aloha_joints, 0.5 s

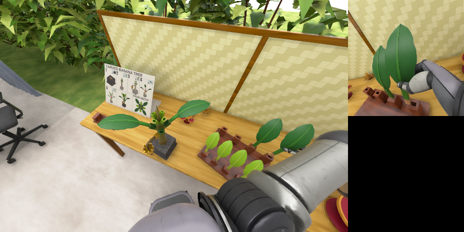R joints 136 74 -78 73 -77 92 115, 180 -610 207, 75 51 -42, 51 -85 -10, 4, tips 13 30 105, 18 47 105, 4 47 105, -11 44 103. Torso joints 838. Base. Camera 122 -25 744, 59 -18 -79, -29 -96 0
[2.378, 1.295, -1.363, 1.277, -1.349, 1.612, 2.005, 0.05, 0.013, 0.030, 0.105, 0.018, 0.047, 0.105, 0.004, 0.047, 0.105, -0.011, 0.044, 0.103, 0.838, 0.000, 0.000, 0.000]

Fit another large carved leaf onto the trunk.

[2.384, 1.217, -1.411, 1.332, -1.278, 1.638, 2.024, 0.00, 0.013, 0.034, 0.104, 0.018, 0.044, 0.104, 0.004, 0.046, 0.105, -0.011, 0.042, 0.102, 0.838, 0.000, 0.000, 0.000]
